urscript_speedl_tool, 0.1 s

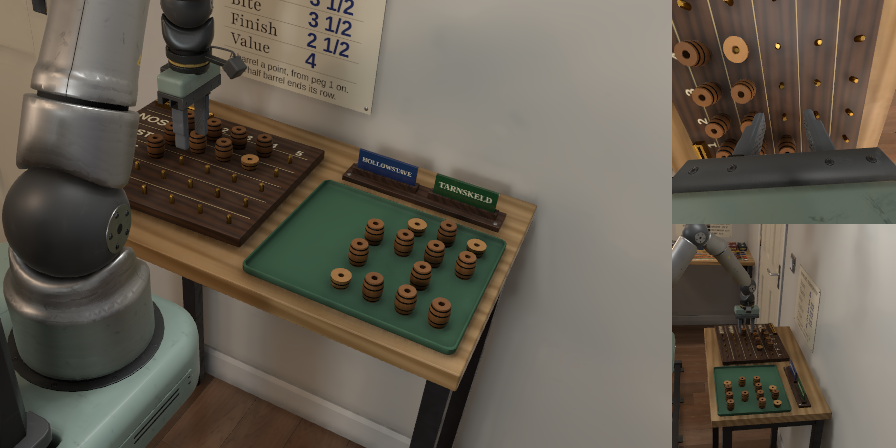R -186 578 1009, 0 100 0, -40 0 -92, 46. Base. Camera 1526, 6 59 81, 100 -9 0

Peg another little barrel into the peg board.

speedl(in_tool([0.240, 0.009, -0.002, 0.00, 0.00, 0.00]), a=5)
rq_move(149)
set_base([0.000, 0.000, 0.00])
